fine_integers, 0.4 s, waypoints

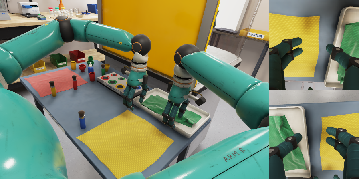R 547 -102 83, 7 -1 -100, -100 1 -7, 48, tips 0 -33 146, 12 32 147, -12 32 147. L 519 67 77, 0 -1 -100, 100 1 0, 48, tips 0 33 146, 12 -32 147, -12 -32 147. Base. Camera 84 -307 470, 65 57 -50, 69 -72 7
54727,-10238,8320,-21793,21990,-869,4841,0,-3344,14586,1151,3204,14697,-1152,3210,14690,51932,6665,7654,22136,22253,-107,4829,0,3333,14561,1151,-3206,14684,-1152,-3208,14687,0,0,0

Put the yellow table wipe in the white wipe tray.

47352,-9790,7697,-21926,22146,-436,6429,0,-4304,14586,1151,4171,14698,-1152,4186,14690,46240,7640,7200,22265,22194,-204,6407,0,4221,14562,1152,-4186,14685,-1152,-4187,14687,-13,7,0
